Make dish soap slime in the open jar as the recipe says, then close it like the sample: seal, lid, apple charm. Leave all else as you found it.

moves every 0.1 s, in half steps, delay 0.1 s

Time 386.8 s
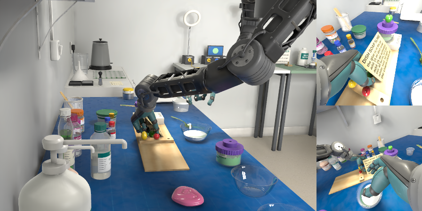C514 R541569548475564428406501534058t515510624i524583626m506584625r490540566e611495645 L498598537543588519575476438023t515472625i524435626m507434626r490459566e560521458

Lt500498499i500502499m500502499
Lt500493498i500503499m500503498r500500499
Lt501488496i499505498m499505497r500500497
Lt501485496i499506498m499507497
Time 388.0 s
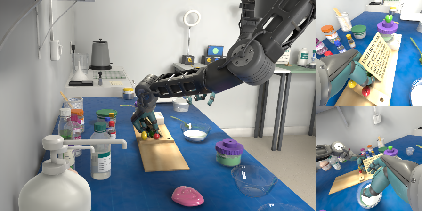C514 R541569548475564428406501534058t515510624i524583626m506584625r490540566e611495645 L498598537544588519575476438019t515471624i523438625m506435625r490459559e560521458

L491486494r500499498
L491486494
L491488494
L491488496
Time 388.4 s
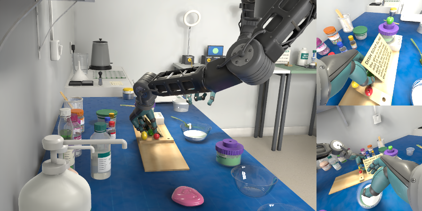C514 R541569548475564428406501534058t515510624i524583626m506584625r490540566e611495645 L496596536544588519575476438019t515471624i523438625m506435625r490457556e559520456

L487484493
L484478490
L475464482
L468452472
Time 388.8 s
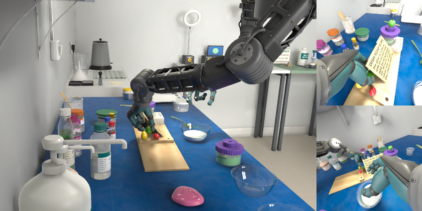C514 R541569548475564428406501534058t515510624i524583626m506584625r490540566e611495645 L493592534544588519575476438019t515471624i523438625m506435625r490457556e557519455

L465446457500502500500
L470448446500504500500
L493462433500510500500
L520478423500516500500
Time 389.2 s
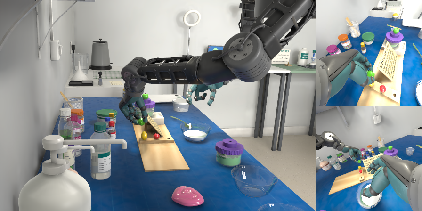C514 R541569548475564428406501534058t515510624i524583626m506584625r490540566e611495645 L487581525544588518574477437019t515471624i523438625m506435625r490457556e555517446

L546496416500524500500
L558506417500528500500
L566516421500528500500
L565526423500524498500
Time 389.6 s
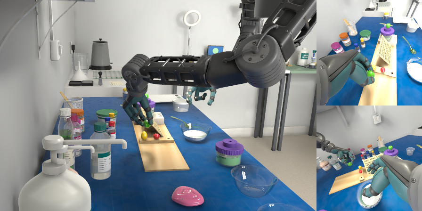C514 R541569548475564428406502534058t515510624i524583626m506584625r490540566e611495645 L495580509545588512564477427019t515471624i523438625m506435625r490457556e560518435

L562538428500520498500
L556548437500516498500
L541552454500512500500e524502475
L525550471500508500500
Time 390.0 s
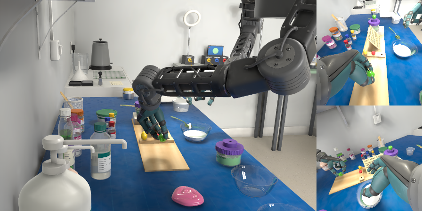C514 R541569548475564428406502534058t515510624i524583626m506584625r490540566e611495645 L509589493547588505551477417019t515471624i523438625m506435625r490457556e571519423

L509538486
L503526497
L500514500
hold
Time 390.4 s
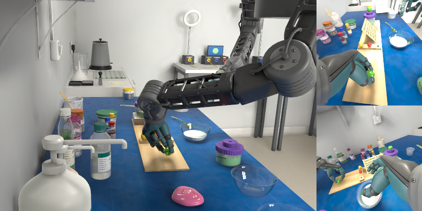C514 R541569548475564428406501534058t515510624i524583626m506584625r490540566e611495645 L511596490547588503549477416019t515471624i523438625m506435625r490457556e571520424

hold
hold
hold
hold
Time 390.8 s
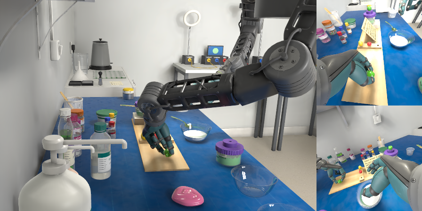C514 R541569548475564428406501534058t515510624i524583626m506584625r490540566e611495645 L511597490547588503549477416019t515471624i523438625m506435625r490457556e571520424

L500502502
hold
L500504500
L500504500
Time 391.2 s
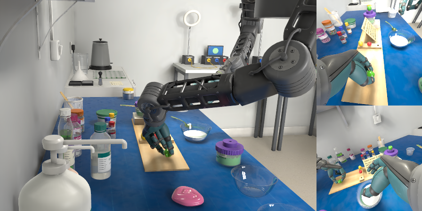C514 R541569548475564428406501534058t515510624i524583626m506584625r490540566e611495645 L511597490547588503549477416019t515471624i523438625m506435625r490457556e571520425

L500506500
L500506500
hold
L500504500
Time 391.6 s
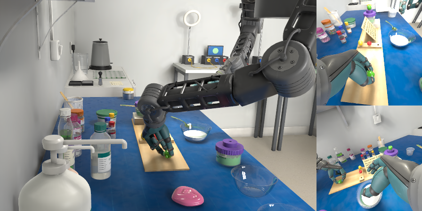C514 R541569548475564428406501534058t515510624i524583626m506584625r490540566e611495645 L511598490547588503549477416019t515471624i523438625m506435625r490457556e571520425

L500506500
L500506500
L500500500
hold
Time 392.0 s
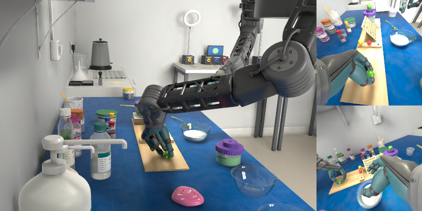C514 R541569548475564428406501534058t515510624i524583626m506584625r490540566e611495645 L511599490547588503549477416019t515471624i523438625m506435625r490457556e571520425

hold
hold
hold
hold
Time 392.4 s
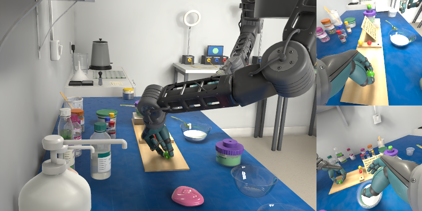C514 R541569548475564428406501534058t515510624i524583626m506584625r490540566e611495645 L511599490547588503549477416019t515471624i523438625m506435625r490457556e571520425

Rt500501500i500499500m501499500 Lt500487496m500506498
Rt500505500i500495500m501495500 L500500498t500494498i500503499m500503499
Rm500495500 Lt500501500i500499500m500499500
Rt500505500i500496500m500495500 Lt500502500i500497500m500498500
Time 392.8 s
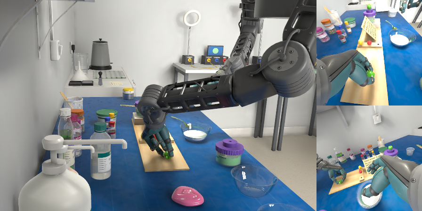C514 R541569548475564428406501534053t515513624i524580626m507581625r490540566e611495645 L511599490547588503549477416020t515471624i524438625m506435625r490457556e571520425

Rt500505500i499498500 Lt500504500i500496500m500496500
Rt501515498i499492499m500493498r500500498 Lt500508500i500490500m500491500r500501503
Rt500505499i500496499m500497499r499500500 Lm500494500r500501505
Rt500497500i500501500m500501500r500500501 Lm500496500r500501505
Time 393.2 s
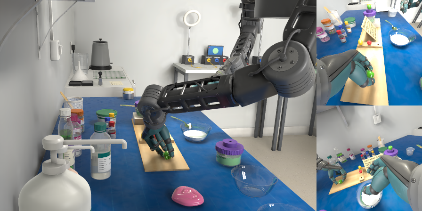C514 R541569548475564428406501534041t515520624i523576625m506576625r490540565e611495645 L511599490547588503549477416029t515476624i524433625m506431625r490458556e571520425

Lt500501500m500497500r500501506
Lr500501505
Lm500497501r500501504
hold
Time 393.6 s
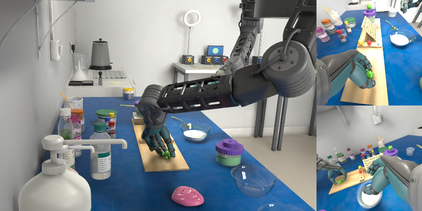C514 R541569548475564428406501534044t515517624i523577625m506577625r490540566e611495645 L511599490547588503549477416038t515480624i524427625m506427625r490459564e571520425

hold
hold
Lm500497501
L500500500
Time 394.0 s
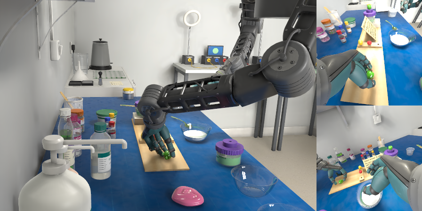C514 R541569548475564428406501534045t515517624i523577625m506577625r490540566e611495645 L511598490547588503549477416038t515480624i524427625m506427625r490460566e571520425

L500498502
L498494501
L496488501
R494502490 L492476498m500501500
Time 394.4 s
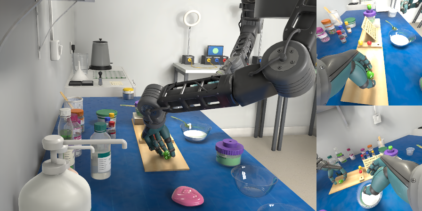C514 R541569548475564428406501534045t515517624i523577625m506577625r490540566e611495645 L511598490547588503549477416039t515480624i524427625m506425626r490460566e571520425

R485506476 L491464496501498502500
R471510456 L502456484506494512500
R463514440500500502500 L525454465513490524500m500501499
R458518426 L549460450523484534500
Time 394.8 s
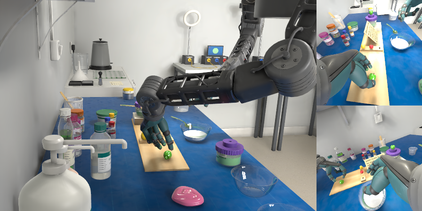C514 R536570542475564428406501534045t515517624i523577625m506577625r490540566e611504639 L510590488542591507553482417038t515480624i524427625m506426626r490460566e578519417

R453520419e471574438 L565470441529480544500
R449520420e464570434 L571482443532478547500
R450520423500500502500e464564432 L570494446532478547500
R454522426 L565502451529478544500
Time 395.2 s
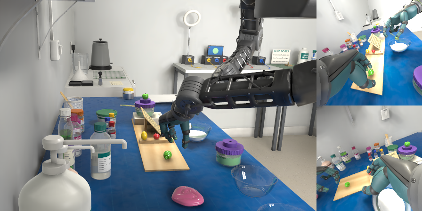C514 R526574525474564427406501534045t515517624i523577625m506577625r490540566e605518625 L522584478511595530564517425038t515480624i524427625m506427625r490460566e607513401

R457524430 L558506456523480540500
R460526433 L551506458522482536500
R465534438 L545508465519484531500
R472544444e476530437 L537508472515488524500
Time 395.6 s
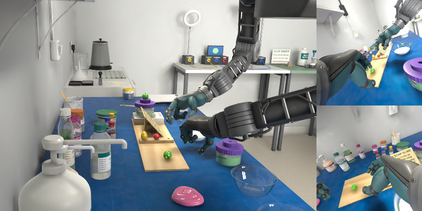C514 R517579510474563427406500534045t515517624i523577625m506577625r490540566e599528610 L532584470480586546564547440038t515480624i524427625m506427625r490460566e632513407

R479548450e479524442 L521506482507492514500
R481544457500500502500e484520445
R486534464
R491526475
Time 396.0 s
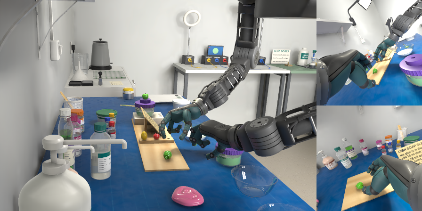C514 R513589500473563427406500534045t515517624i523577625m506577625r490540566e595532599 L535585467470582549563555445038t515480624i524427625m506427625r490460566e637514413

R495512486
hold
R500500502
hold
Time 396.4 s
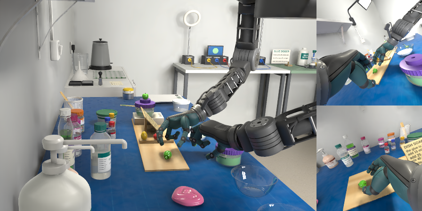C514 R512591497473563427406500534045t515517624i523577625m506577625r490540566e595533597 L535585467471582549563555445038t515480624i524427625m506427625r490460566e637514413

hold
hold
R496510489500498500500t500504500i500498500m500499500
R493522478t501515498i500493499m500494499r500500498
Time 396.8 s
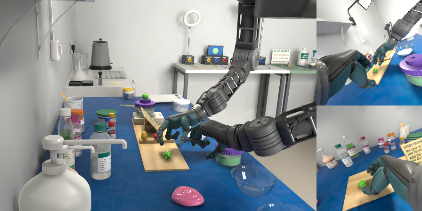C514 R512591498473563427406500534045t515517624i523577625m506577625r490540566e595533597 L535585467471582549563555445038t515480624i524427625m506427625r490460566e637514413

R490526471500498500500t500506500i500497500m500497500r500500499
R492522472t501516497i500492499m500491498r500500497
R492516480t499493501i500502501m500501501r500500501
R494512488
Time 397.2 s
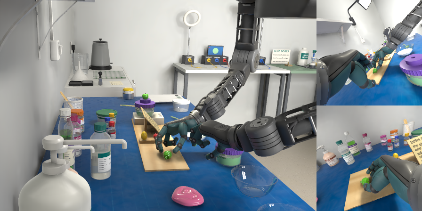C514 R510596492474563426406500533025t516530623i523570625m506570624r490540564e592534589 L535585467471582549563555445038t515480624i524427625m506427625r490460566e637514413

R497506495t499488501
Rt500495501
hold
hold
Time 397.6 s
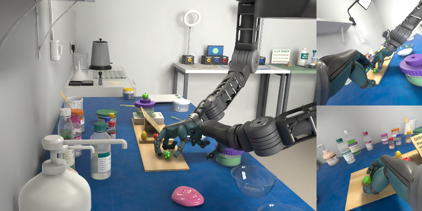C514 R510598491474563426406500533039t515519624i523574626m506574625r490540566e592534588 L535585467471582549563555445038t515480624i524427625m506427625r490460566e637514413

R500500498
R500502498
R499504496
hold
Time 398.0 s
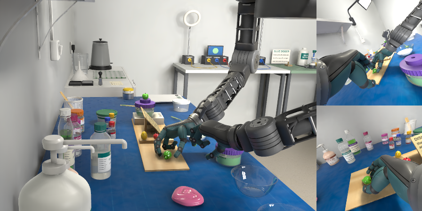C514 R510598491474563427406500533040t515519625i523574626m507574625r490540566e592534588 L535585467471582549563555445038t515480624i524427625m506427625r490460566e637514413

R500500500
hold
hold
R500500500m500501500
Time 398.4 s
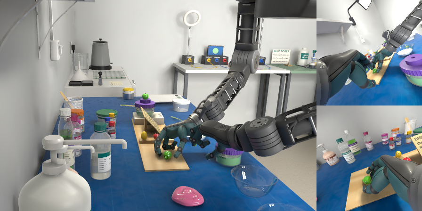C514 R510598491474563427406500533040t515519625i523574626m507574625r490540566e592534588 L535585467471582549563555445038t515480624i524427625m506427625r490460566e637514413

hold
Rm499501500
hold
R500498500
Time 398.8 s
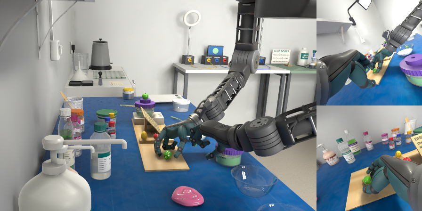C514 R510598490474563426406500533040t515519625i523574626m506574625r490540566e592534588 L535585467471582549563555445038t515480624i524427625m506427625r490460566e637514413

Rm500501500
hold
R500498500m501500500
hold
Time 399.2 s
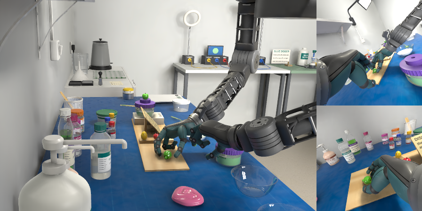C514 R510597491474563427406500533040t515519625i523574626m506575625r490540566e592534588 L535585467471582549563555445038t515480624i524427625m506427625r490460566e637514413

hold
hold
Rt500506499i500494499m500495500
hold
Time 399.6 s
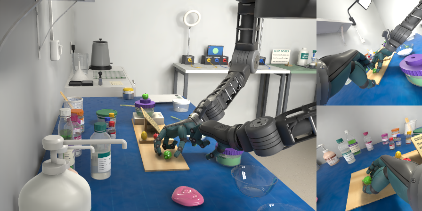C514 R510597491474563427406500533040t515519625i523574626m507575625r490540566e592534588 L535585467471582549563555445038t515480624i524427625m506427625r490460566e637514413

Rt500506500i500494500m500495500
Ri500496500m500495500
Rt500503500i500496500m500495500
Rt500504500i500495500m500495500
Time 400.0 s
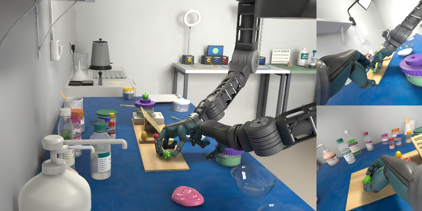C514 R510597491474563427406500533026t515526625i523566625m507568625r490540566e592534588 L535585467471582549563555445038t515480624i524427625m506427625r490460566e637514413

Rt500505500i500495500m500495500
Rt500502500i500495500m500495500
Rt500503499i500499499m500499499
Rt501508498i500498499m499498499r500500499
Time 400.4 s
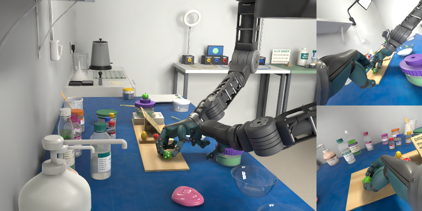C514 R510597491474563427406500533021t515527625i524562626m507563626r490540566e592534588 L535585467471582549563555445038t515480624i524427625m506427625r490460566e637514413

Rt501514496i499497498m499496497r500500497
Ri499495499m499494498
Rt501513497i499494499r500500497
Ri499493498m500494498r500500497
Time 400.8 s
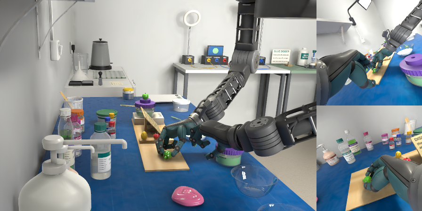C514 R510597491474563427406500533019t515529624i523563625m506564625r490540564e592534588 L535585467471582549563555445038t515480624i524427625m506427625r490460566e637514413

hold
Rt500512497r500500497
hold
Rm500494498r500501497
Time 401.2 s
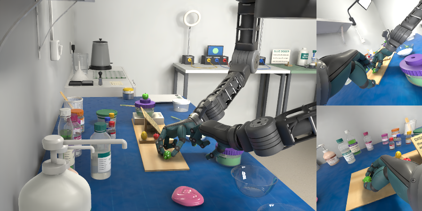C514 R510597491474563427406500533018t515529624i523562625m506564625r490540560e592534588 L535585467471582549563555445038t515480624i524427625m506427625r490460566e637514413

R503492507
R505482514
R508470527t501513496r500501498
R514460538502498500500
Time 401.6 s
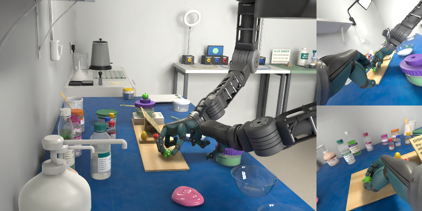C514 R511595492474563427406500533018t515529624i523562625m506564625r490541557e593534592 L535585467471582549563555445038t515480624i524427625m506427625r490460566e637514413

R530444548514492503500
R545432552526484504500e497474592
R559428547539474507500e485470593
R565430540549468509500e479470579
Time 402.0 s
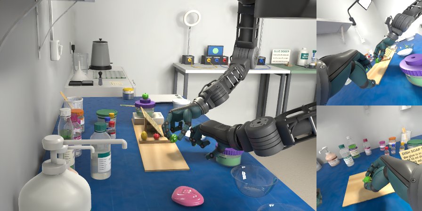C514 R518583503479571433403494525018t515529624i523562625m506564625r490542556e594529609 L536585467471582549563555445038t515480624i524427625m506427625r490460566e637514413

R570438525553466510500e480478553
R569446512553466510500e481488528
R564456500553466510500e483500504
R561464492553466510500e486510482
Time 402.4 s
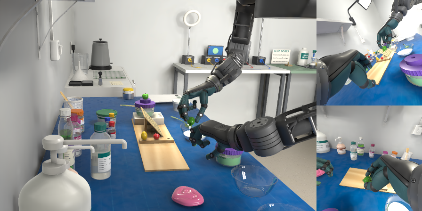C514 R533571509486591460402483497018t515529624i523562625m506564625r490542556e590526617 L535585467471582549563555445038t515480624i524427625m506427625r490460566e637514413

R560474479553466510500e489518460
R561482469553466510500e493524443
R557492458555466511500e493528424
R555500449555468511500e494528410
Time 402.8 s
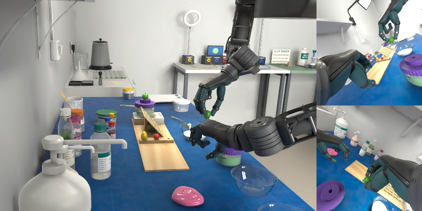C514 R545566505484599494407483466018t515529624i523562625m506564625r490542556e588531606 L535585467471582549563555445038t515480624i524427625m506427625r490460566e637514413

R551508438551468510500e493526400
R548518433549470509500e495520398
R539528439543474508500
R530534451534478506500
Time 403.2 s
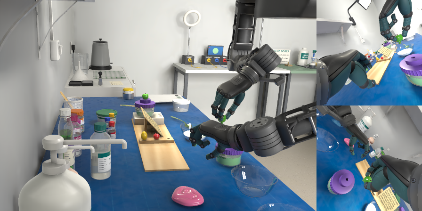C514 R556569494475593526419494442018t515529624i523562625m506564625r490542556e587535585 L535585467471582549563555445038t515480624i524427625m506427625r490460566e637514413

R518538474518488502500
R508534492506496499500
R502522500
hold
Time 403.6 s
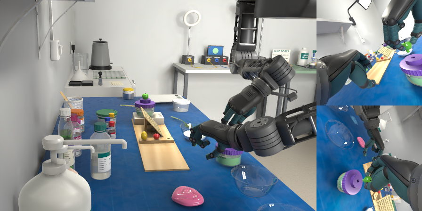C514 R559576489471589535423500436018t515529624i523562625m506564625r490542556e588535580 L536585467471582549563555445038t515480624i524427625m506427625r490460566e637514413

hold
hold
hold
R502504499
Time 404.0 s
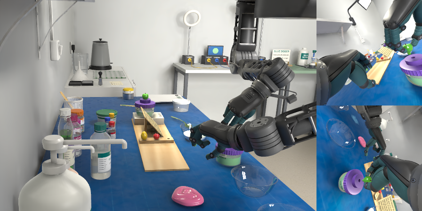C514 R559576489471589535423500436018t515529624i523562625m506564625r490542556e588535580 L535585467471582549563555445038t515480624i524427625m506427625r490460566e637514413

R505508497
R507508497
R506508499
R504508499
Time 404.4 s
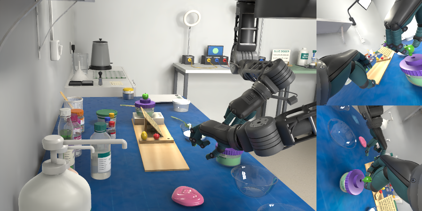C514 R560577489471589535423500436018t515529624i523562625m506564625r490542556e588535580 L535585467471582549563555445038t515480624i524427625m506427625r490460566e637514413

R502506499
R500504500
R500506500
R500506502
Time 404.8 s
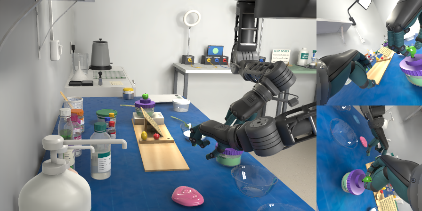C514 R560579489471589535423500436018t515529624i523562625m506564625r490542556e588535580 L535585467471582549563555445038t515480624i524427625m506427625r490460566e637514413

R500506500
R500506500
R500506500
R500506500
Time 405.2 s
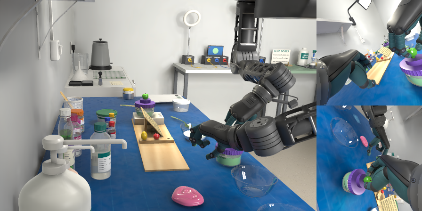C514 R560580489471589535423500436018t515529624i523562625m506564625r490542556e589535580 L535585467471582549563555445038t515480624i524427625m506427625r490460566e637514413

R500506500
R500506500
R500506500
R500500500
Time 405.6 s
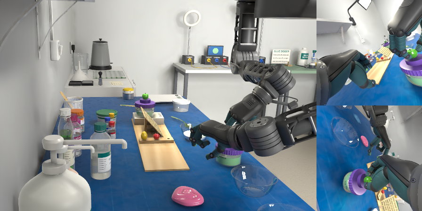C514 R560581488471589535423500436018t514529624i523562625m506564625r490542556e589535579 L535585467471582549563555445038t515480624i524427625m506427625r490460566e637514413

hold
hold
hold
hold
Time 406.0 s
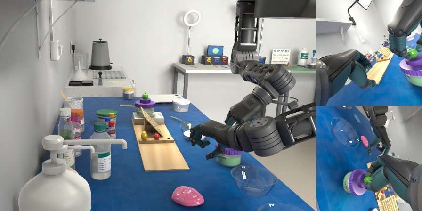C514 R560581488471589535423500436018t514529624i523562625m506564625r490542556e589535579 L535585467471582549563555445038t515480624i524427625m506427625r490460566e637514413

hold
Rt502510497i499496499m500495498r500501500
Rt501504499i500498499m500498499
Rt500499500i500501500m500501500r500499500
